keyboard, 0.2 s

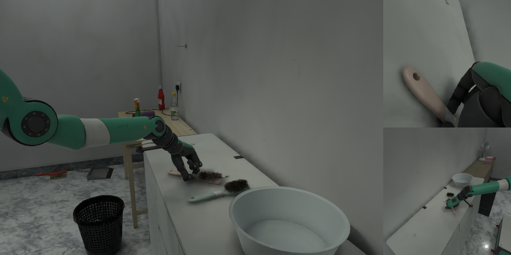R 0 472 963, 42 89 -20, 44 0 90, 5, tips 24 38 133, 27 74 135, 9 54 85. Camera 477, -1 28 96, 100 3 0

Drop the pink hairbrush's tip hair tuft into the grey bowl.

> x5 thumb -1 2 0 middle 0 0 -3
